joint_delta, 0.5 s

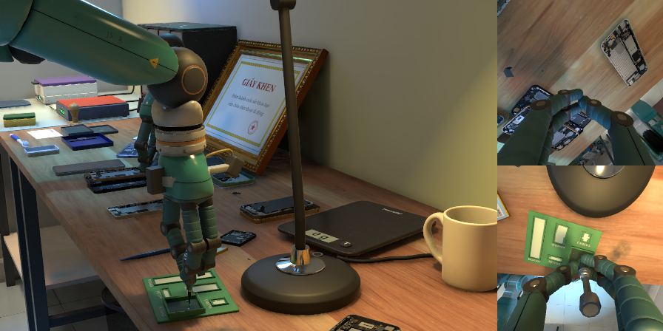R joints 125 103 -120 98 104 -65 95, 455 -500 61, 1 -1 -100, 15 -99 1, 3, tips 0 -9 145, 12 9 146, -12 13 146. L joints 108 31 -73 51 -78 94 -95, 580 46 55, -29 -12 -95, -70 -65 29, 0, tips 0 6 145, 12 -4 146, -12 -3 146. Torso joints 382. Base. Camera 172 -1256 391, 43 87 -25, 90 -45 -2

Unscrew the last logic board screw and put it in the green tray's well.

R499497501497502500499497t500520489i500489495m500478489 Lt500498499i500502499m500502500 B500500500
